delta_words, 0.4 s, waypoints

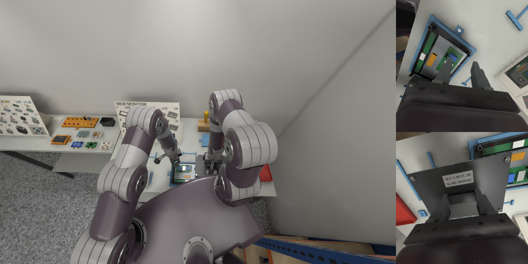R 81 817 302, -1 100 -1, -100 -1 2, 59. L -137 822 324, 0 100 0, -41 0 91, 45. Base. Camera 923, 0 84 55, 100 0 0

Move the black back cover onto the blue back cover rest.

R right 86 down 23 near 16 tipright 1 close 10 L right 91 down 17 near 16 cw 17 B500500500
